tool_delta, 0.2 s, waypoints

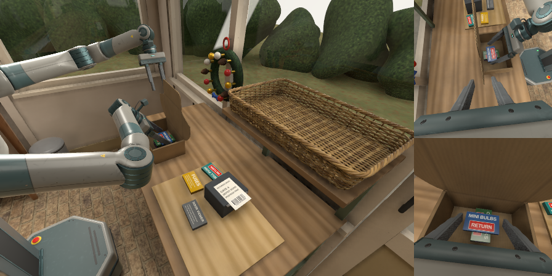R -200 590 771, 56 76 33, 51 0 -86, 118. L -240 405 955, 22 91 -36, -85 -1 -53, 50. Base. Camera 642, 2 61 79, 100 -3 0

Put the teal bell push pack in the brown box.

R509500490500500500500 L500500500500500500500 B500500500
